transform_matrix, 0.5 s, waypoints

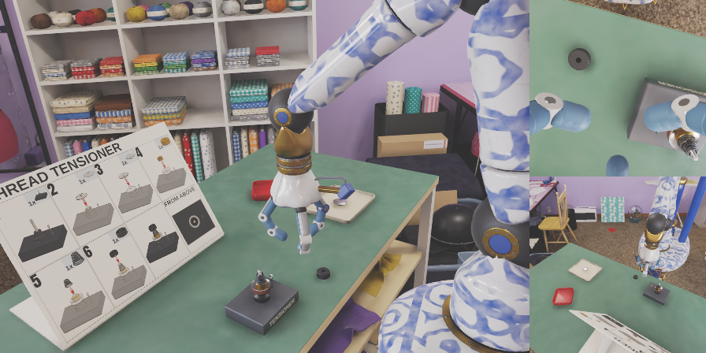R 397 -15 107, -2 -1 -100, 44 90 -1, 44, tips 0 -30 132, 26 15 133, -26 15 133. Base. Camera 125 623 565, 42 -81 -42, -90 -43 -7
matrix: -0.897 0.441 -0.015 0.397 0.441 0.897 -0.007 -0.015 0.010 -0.013 -1.000 0.107; gripper: 0.044; thumb: 0.000 -0.030 0.132; index: 0.026 0.015 0.133; middle: -0.026 0.015 0.133
base: 0.000 0.000 0.000

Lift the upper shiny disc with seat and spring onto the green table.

matrix: -0.348 0.937 -0.017 0.432 0.938 0.348 -0.008 0.047 -0.001 -0.019 -1.000 0.114; thumb: 0.000 -0.029 0.132
